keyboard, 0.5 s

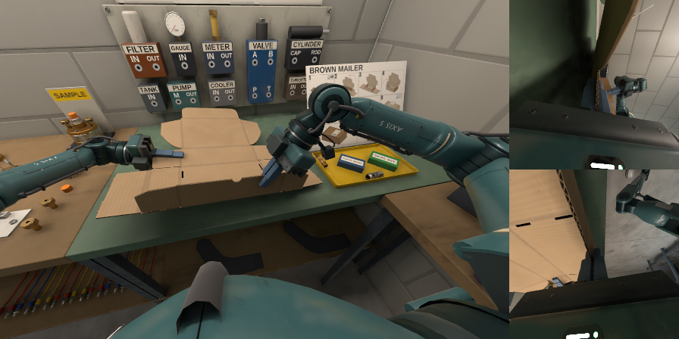R 22 292 281, -52 84 -13, 31 5 -95, 3. L -229 320 410, 97 19 15, 22 -96 -18, 2. Base. Head -13 42. Camera 396, 0 67 74, 100 0 0

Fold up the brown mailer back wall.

R> a8 f24 w10 i2 e1 l4 x3 L> d4 f7 w5 i31 e4 j6 x2
